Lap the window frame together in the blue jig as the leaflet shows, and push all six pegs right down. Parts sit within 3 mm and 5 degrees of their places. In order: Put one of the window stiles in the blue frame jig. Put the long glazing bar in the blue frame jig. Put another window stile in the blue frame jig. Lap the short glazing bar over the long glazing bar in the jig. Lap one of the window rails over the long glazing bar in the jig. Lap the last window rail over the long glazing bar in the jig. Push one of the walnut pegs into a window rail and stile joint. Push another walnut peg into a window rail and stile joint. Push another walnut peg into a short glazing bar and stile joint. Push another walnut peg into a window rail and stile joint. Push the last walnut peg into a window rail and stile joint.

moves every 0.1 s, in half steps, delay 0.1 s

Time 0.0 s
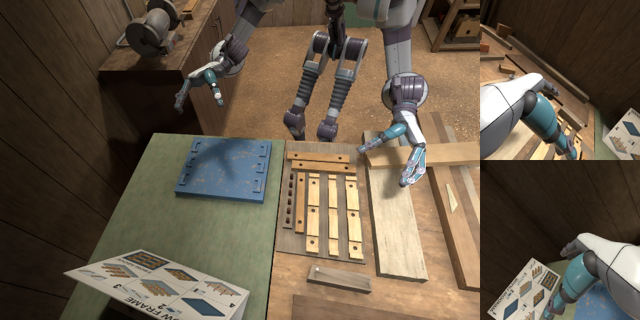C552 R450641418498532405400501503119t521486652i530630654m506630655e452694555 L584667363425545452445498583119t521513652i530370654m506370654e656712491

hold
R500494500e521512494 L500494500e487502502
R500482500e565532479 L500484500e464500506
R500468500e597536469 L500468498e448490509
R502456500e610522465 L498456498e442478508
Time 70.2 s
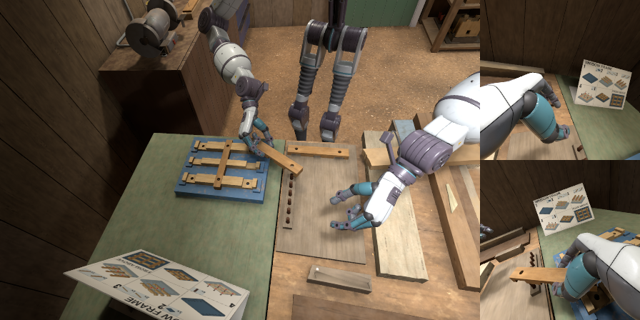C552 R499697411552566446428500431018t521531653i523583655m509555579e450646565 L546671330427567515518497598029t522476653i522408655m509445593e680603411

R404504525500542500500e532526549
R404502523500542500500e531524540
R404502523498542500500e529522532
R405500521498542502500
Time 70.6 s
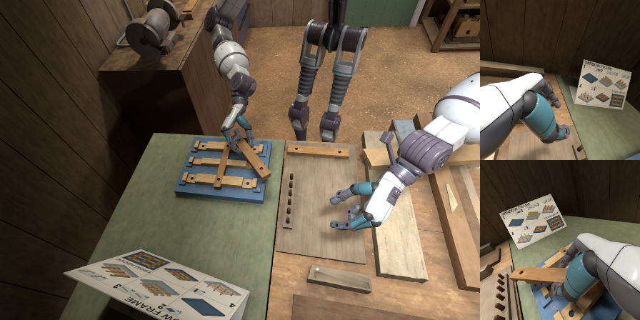C552 R478697416535566433411501454018t521531653i523583655m509555579e455650575 L546671330427567515518497598029t522476653i522408655m509445593e680603411

R404502523500542502500
R405500521500542500500e525518509
R405502521500542500500e520514502
R405502521500542500500e521516496
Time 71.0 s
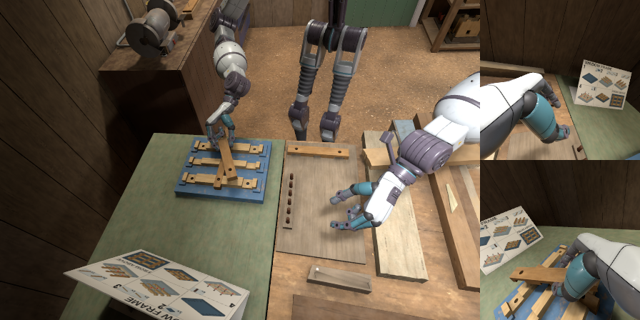C552 R458696420515566426402501481018t521531653i523583655m509555579e460653579 L546671330427567515518497598029t522476653i522408655m509445593e680603411

R407504522502542500500e522520490
R407506520502540500500e521520484
R414514517502538502500e522518480
R443532512500526502500e522516482
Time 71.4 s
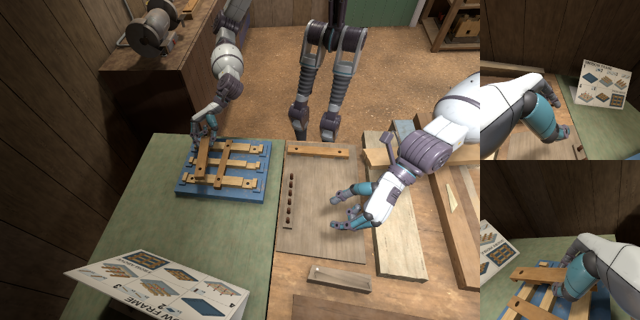C552 R438697424495566425400501508018t521531653i523583655m509555579e463656578 L546672330427567515518497598029t522476653i522408655m509445593e680603411

R475546506500514502500
R493542503
R500522500
hold
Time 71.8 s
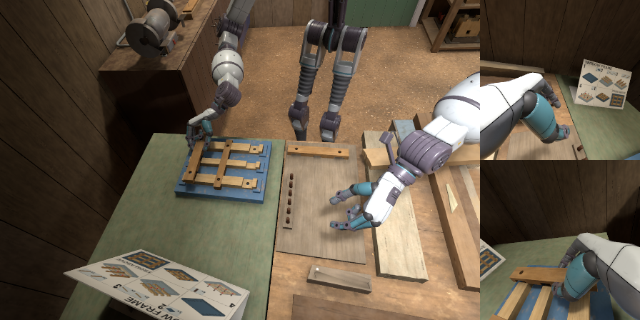C552 R432704425487566426401500517018t521531653i523583655m509555579e467659575 L546672330427567515518497598029t522476653i522408655m509445593e680603411

R502504502
R500502500
hold
hold
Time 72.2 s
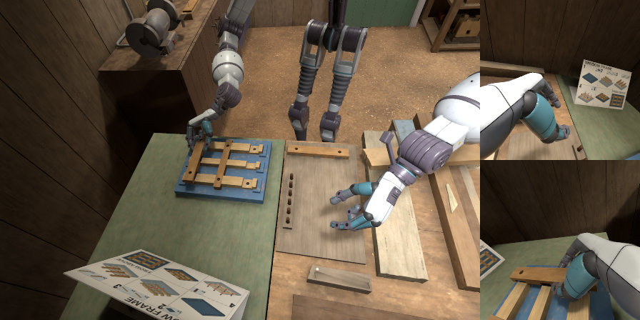C552 R432705425487566426402500517018t521531653i523583655m509555579e468659575 L546671330427567515518497598029t522476653i522408655m509445593e680603411

hold
hold
R498500500498502498500
R498504500498504498500
R498508500
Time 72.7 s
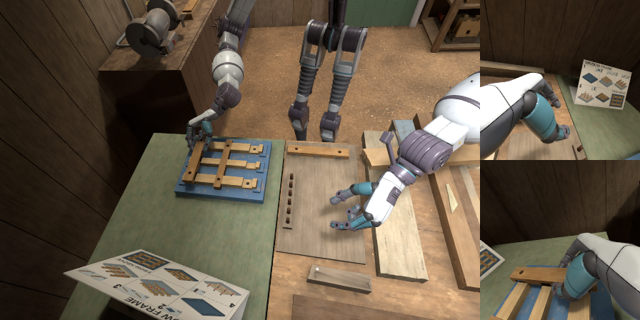C552 R431705425487566426402501518018t521531653i523583655m509555579e468659575 L546671330427567515518497598029t522476653i522408655m509445593e680603411

R500510500
R500510500498500500500
R500512500
R500512502
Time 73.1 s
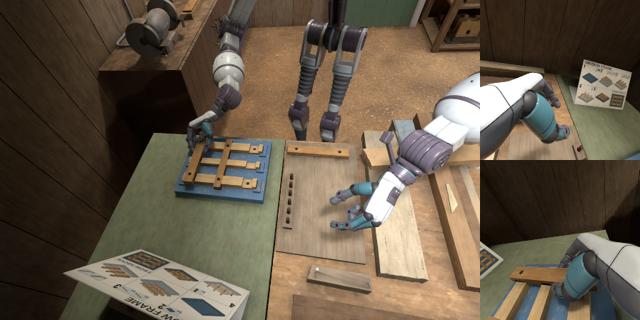C552 R431707425487565425402502519018t521531653i523583655m509555579e469660574 L546671330427567515518497598029t522476653i522408655m509445593e680603411

R500510500
R500510500
R500512500e496498497
R500512502e496498499
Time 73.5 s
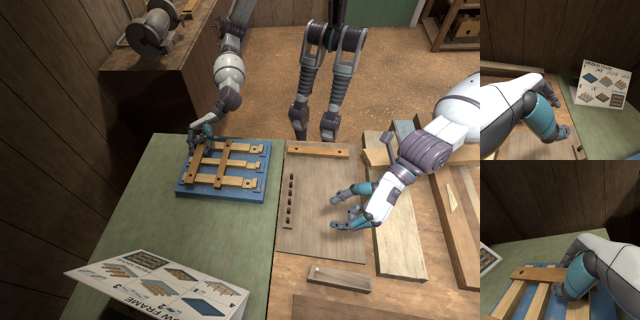C552 R431709425487565425402502519018t521531653i523583655m509555579e470661574 L546671330427567515518497598029t522476653i522408655m509445593e680603411

R500512500
R500510500
R500508500
hold
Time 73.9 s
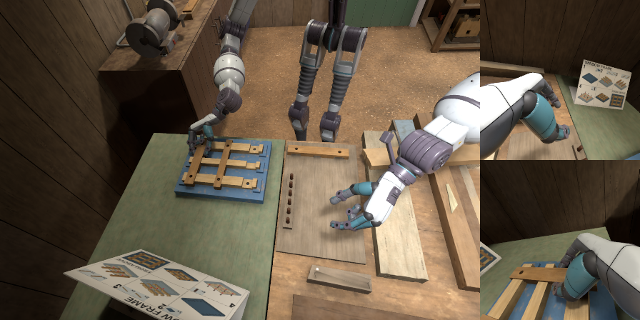C552 R431711425486565425402501519018t521531653i523583655m509555579e470661574 L546671330427567515518497598029t522476653i522408655m509445593e680603411

hold
R500508500t503516497m500501500
hold
Rt502512498i501488497
Rt501504499i501496499
R500506500498500498500t500500499i500501500m500499500
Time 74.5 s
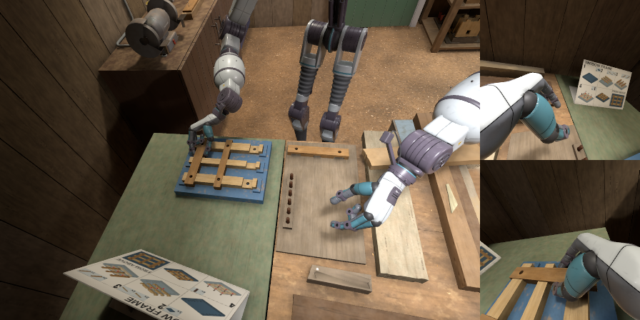C552 R431711425486566426402501519018t521531653i523583655m509555578e470661573 L546672330427567515518497598029t522476653i522408655m509445593e680603411

Rt500499500
hold
Rt500499500i500501500
Rt500498500i499503500
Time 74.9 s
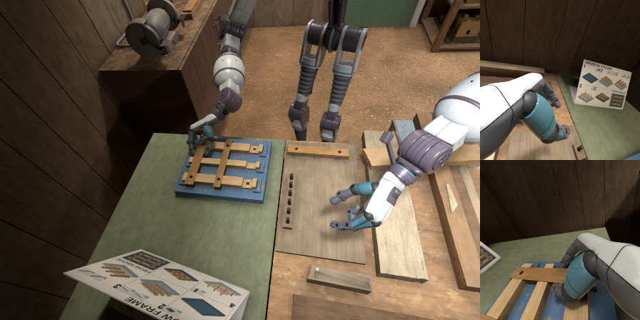C552 R431711425486566426402501519021t521528653i523585655m508554578e470661573 L546672330427567515518497598029t522476653i522408655m509445593e680603411

Rt500495500i499507500m500501504
Rm501500506
R500498500t500498500m500500513
R500474500i500501500m500501513
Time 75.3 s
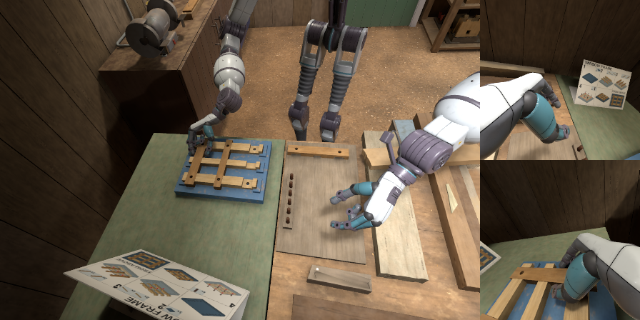C552 R431711425486566426402501519027t521524653i522591655m509554581e470661573 L546671330427567515518497598029t522476653i522408655m509445593e680603411

R508452499498496500500m500501510
R535440498500484500500m500501506e474480522
R563452499502472500500m500500501e468474529
R584472499502464502500m500500499e472476531
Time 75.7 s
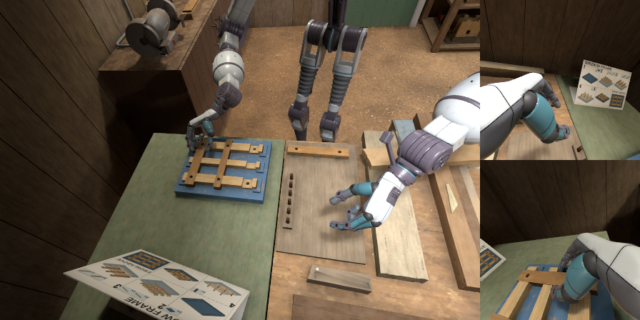C552 R434703425489566425401501515028t521524653i522592655m509554594e468659576 L546671330427567515518497598029t522476653i522408655m509445593e680603411

R594492497502460502500m500500498e476478530
R598504498502458500500e477480526
R598502496502458500500e476478520
R598502496502458500500e475478514
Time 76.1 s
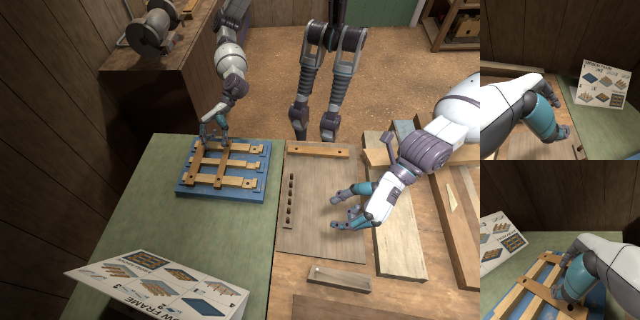C552 R453700425508567426401499489028t521524653i522592655m509554593e463655581 L546671330427567515518497598029t522476653i522408655m509445593e680603411

R600502496502456500500e473476505
R598504498502456500500e471476501
R600502496502456500500e471478493
R598502496502458500500e468476484
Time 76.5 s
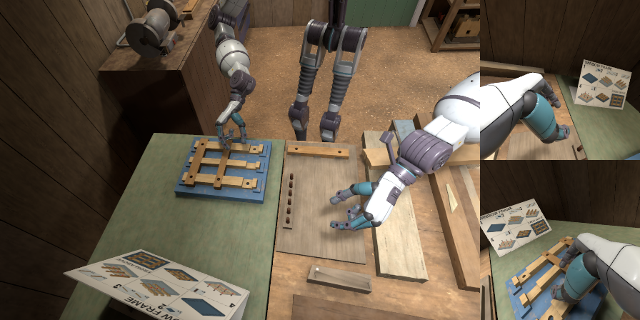C552 R474700424527568432408499461028t521524653i522592655m509554593e458651582 L546671330427567515518497598029t522476653i522408655m509445593e680603411

R599502494502458500500
R599502494502456500500
R601502494504456501500
R601502494504456501500e467472449
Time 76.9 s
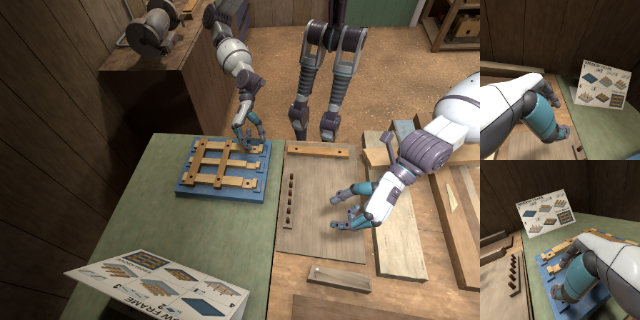C552 R495700423545570444423498437028t521524653i522592655m509554593e453647578 L546671330427567515518497598029t522476653i522408655m509445593e680603411

R601500494502458502500e464470441
R599500494502458502500e466468433
R601502494504456501500
R601500490504456501500
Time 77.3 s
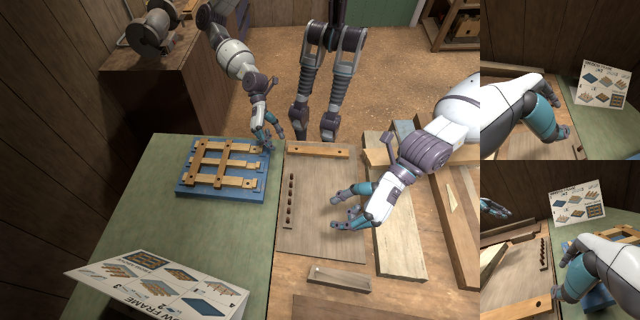C552 R516701423557572459444498417028t521524653i522592655m509554593e447643567 L546672330427567515518497598029t522476653i522408655m509445593e680603411

R601504490504458501500
R599510492504458501500
R587520493502462500500e488462400
R554538496502476500500
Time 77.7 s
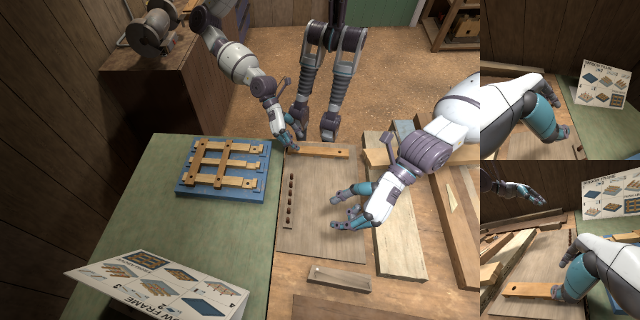C552 R537702422565573479470499405028t521524653i522592655m509554593e443637550 L546672330427567515518497598029t522476653i522408655m509445593e680603411

R525548498
R506536501502496500500
hold
hold
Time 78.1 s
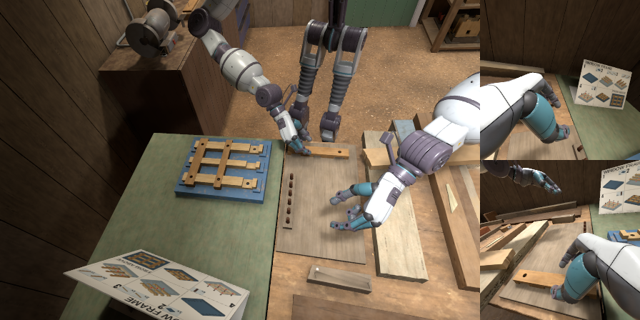C552 R544710422567573487481500402028t521524653i522592655m509554593e445636541 L546672330427567515518497598029t522476653i522408655m509445593e680603411

hold
R500504500
R500502500
R500506500
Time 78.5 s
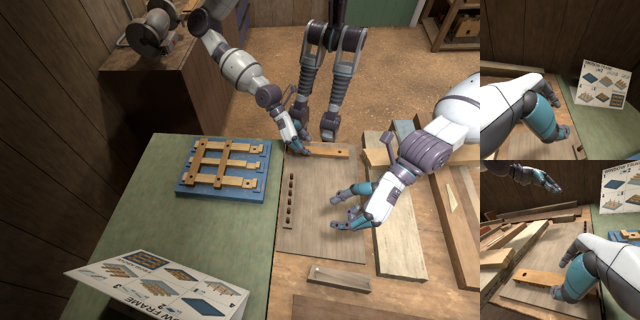C552 R544710422567573487481500402028t521524653i522592655m509554593e444635540 L546671330427567515518497598029t522476653i522408655m509445593e680603411

R500518500
R500530500
R500534500
R500528500t500502501i500497500
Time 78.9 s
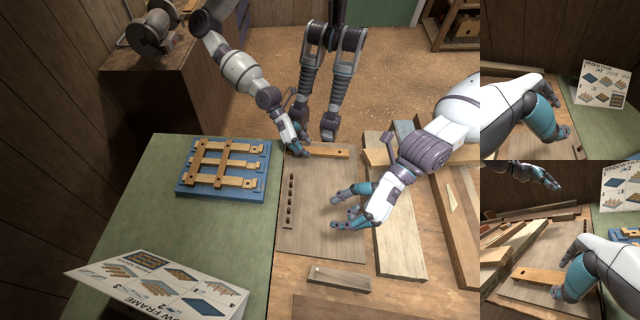C552 R544713422567573487481500402028t521524653i522592655m509554593e445637540 L546671330427567515518497598029t522476653i522408655m509445593e680603411

R500518500t500505500i500494500
R500508500t500508500i501491500
Rt500510500i501489500
Rt500510500i500498500
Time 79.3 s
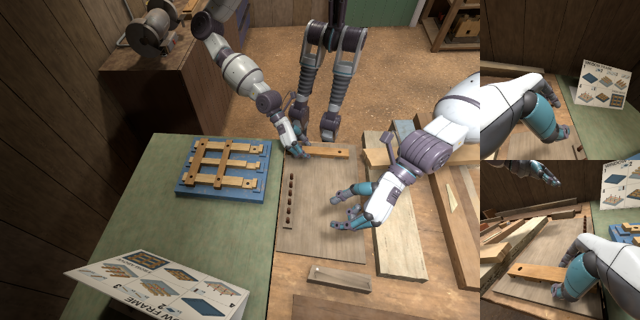C552 R544717422567573487481500402021t521528653i522587655m509554593e447639540 L546671330427567515518497598029t522476653i522408655m509445593e680603411

R500502500t501502499i501496499m500500499
Rt501508497i502489497m500500496
R500502500t501513496i502482495
Ri502484496m500500496
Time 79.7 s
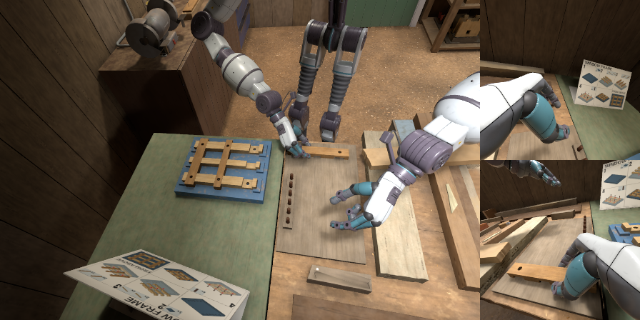C552 R544717422567573487481500402018t522531653i523585655m509554592e447639540 L546671330427567515518497598029t522476653i522408655m509445593e680603411

R500494500500500498500t501516497i502483496m500500496
R498480500498500489500m500500496
R496458499497502483500m500500496
R496426501497502485500m500500496e472470509
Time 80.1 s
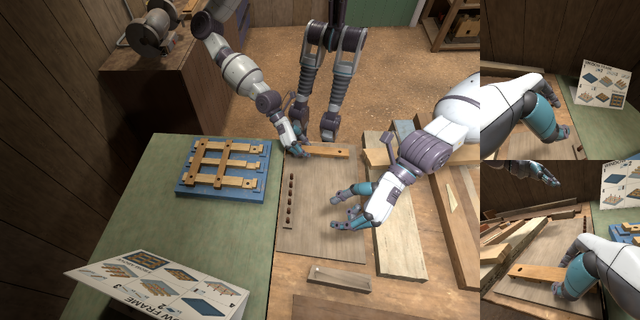C552 R544716422569571487481500402018t521531653i523583655m509555586e446638540 L546671330427567515518497598029t522476653i522408655m509445593e680603411

R494408501498506491500
R478426498498518498500t502516496m500500496
R465460502500530498500
R453484502500538498500
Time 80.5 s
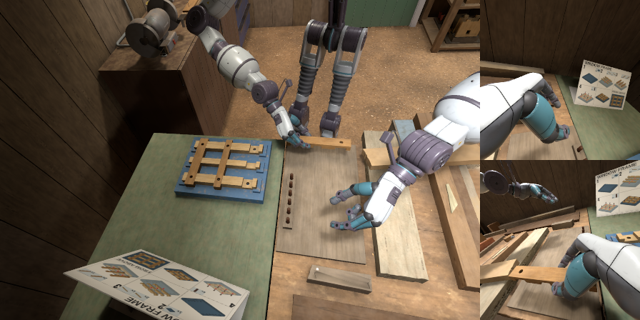C552 R542700421572567481475500403018t521531653i523583655m509555582e443635546 L546671330427567515518497598029t522476653i522408655m509445593e680603411

R451492499500540500500m500501498
R452500497500540500500
R454502498498542500500e563560564
R454502498498542500500
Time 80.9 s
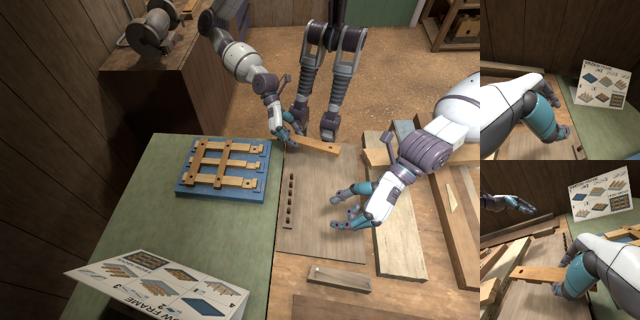C552 R532698420565566464451501413018t521531653i523583655m509556579e452647562 L546671330427567515518497598029t522476653i522408655m509445593e680603411

R454500498498542502500
R454500498500542502500
R456500498500542500500
R456500496500542500500e567542522
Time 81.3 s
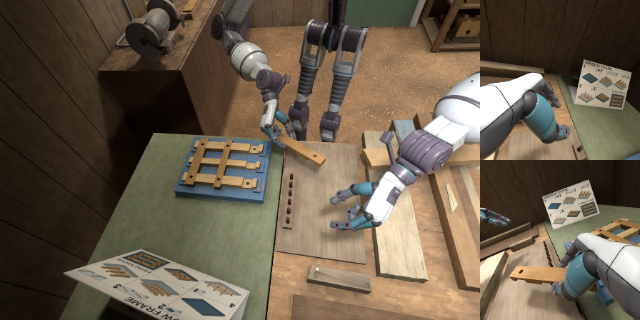C552 R522697419553566447428501430018t521531653i523583655m509556579e464657572 L546671330427567515518497598029t522476653i522408655m509445593e680603411

R456502496500542502500e567540514
R456500496500542502500
R458502496500540502500
R458500494500540502500
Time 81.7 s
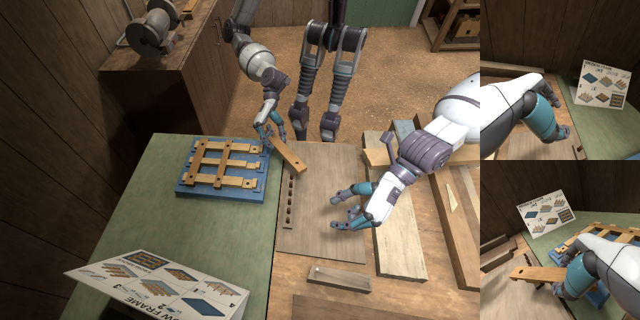C552 R511697418536566434412501453018t521531653i523583655m509556579e477665575 L546672330427567515518497598029t522476653i522408655m509445593e680603411

R458500494500542502500e568532486
R456500494500542500500e565528479
R457500492500542500500e564526473
R457500492500542502500e563524467
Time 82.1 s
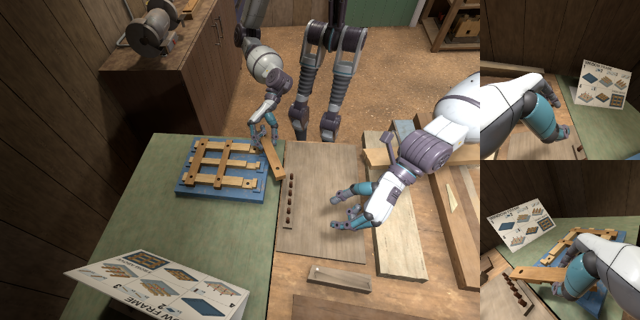C552 R502697417517566427402501479018t521531653i523583655m509556579e489671573 L546671330427567515518497598029t522476653i522408655m509445593e680603411

R459502492500542502500
R459506492500540502500
R463516493502536500500
R476534496502524500500e534508472
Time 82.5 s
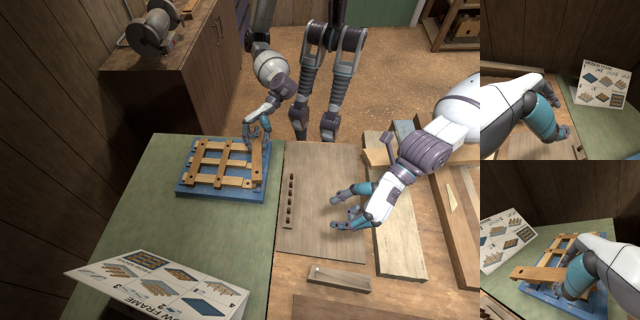C552 R492697415496566425400501506018t521531653i523583655m509556579e501675567 L546671330427567515518497598029t522476653i522408655m509445593e680603411

R491544496500512502500e519504487
R498536500500504502500e509502496
R502518500
hold
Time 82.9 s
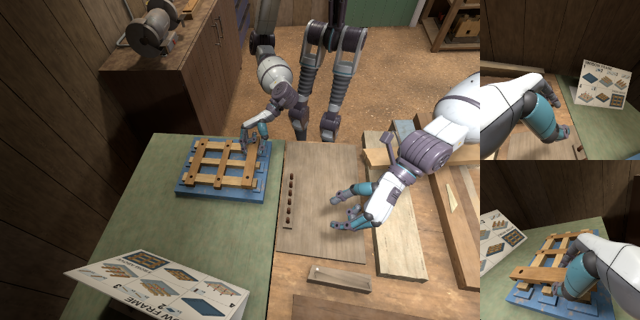C552 R488704415487566426402501517018t521531653i523583655m509556579e506676563 L546672330427567515518497598029t522476653i522408655m509445593e680603411

R500502500
hold
hold
hold
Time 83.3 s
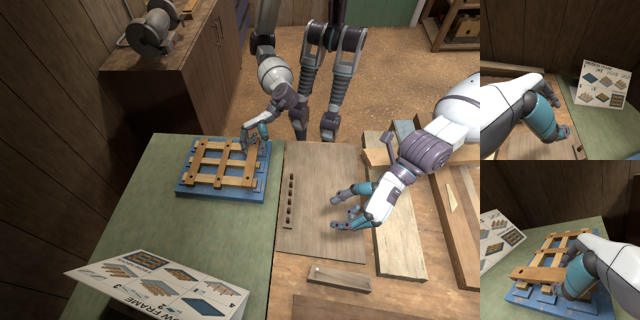C552 R488705415487566426402501518018t521531653i523583655m509556579e506676563 L546671330427567515518497598029t522476653i522408655m509445593e680603411

hold
R498500502498502498500
R496502501499502496500
R498508502
R500510500
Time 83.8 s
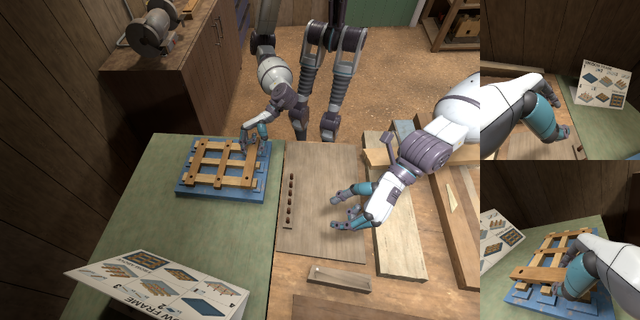C552 R488705415488566426402502518018t521531653i523583655m509556579e506676563 L546671330427567515518497598029t522476653i522408655m509445593e680603411

R500512502
R500510500
R500512500
R500512500
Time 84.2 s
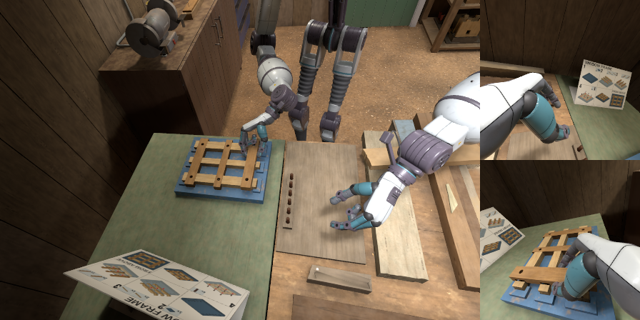C552 R487708415488566426402502518018t521531653i523583655m509556579e507676563 L546671330427567515518497598029t522476653i522408655m509445593e680603411

R500512500
R500512500t503516496i502484496
R500510500
R500510502
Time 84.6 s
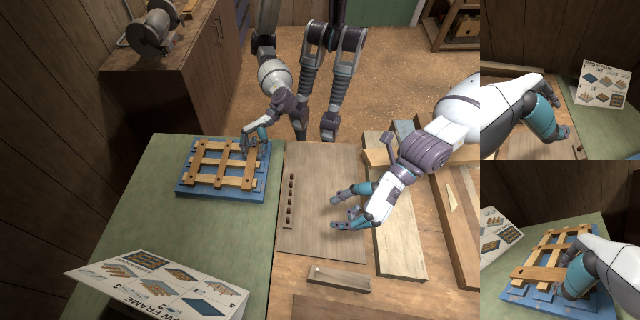C552 R487710415488566426402502518018t521531653i523583655m509556579e507677563 L546671330427567515518497598029t522476653i522408655m509445593e680603411

R500508500e494500499
R500510500
hold
R500500500500500500500 L498502500
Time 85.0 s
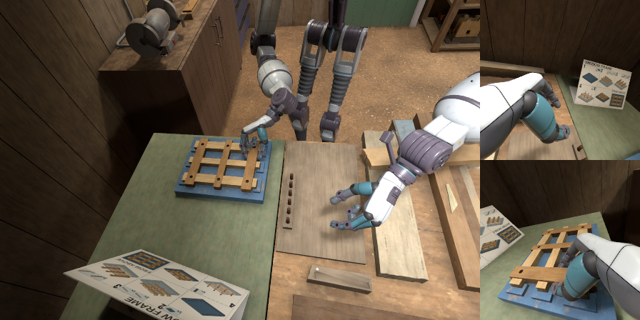C552 R487711415487566426402502518018t521531653i523583655m509556578e506677563 L546671330427567515518497598029t522476653i522408655m509445593e680603411

L500502500
hold
L500496498
hold
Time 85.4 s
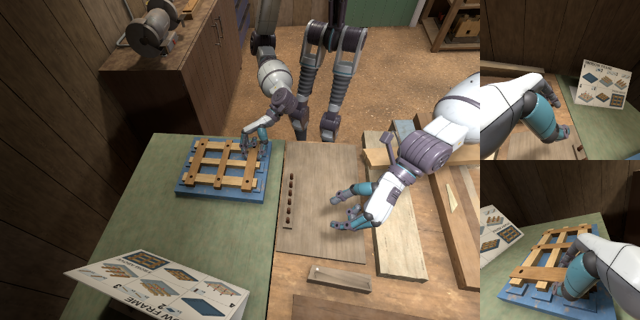C552 R488711415487567426402501518018t522531653i523584655m509556578e506677563 L546672330427567515518497598029t522476653i522408655m509445593e680603411

hold
Rt502515497i502485496
Rt501507499i501493499
R500500500t500499500i500500501
Ri500501500
hold
